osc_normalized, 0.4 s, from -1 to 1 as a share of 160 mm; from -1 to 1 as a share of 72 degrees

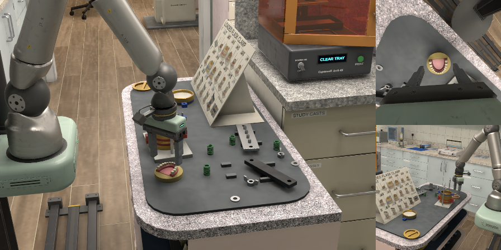R 389 -122 73, 0 0 -100, -72 70 0, 73. Base. Camera 283 -1300 741, 13 89 -44, 99 -15 -3

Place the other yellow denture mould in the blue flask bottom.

[0.001, -0.005, -0.169, 0.000, 0.000, 0.004, -0.33, 0.000, 0.000, 0.000]
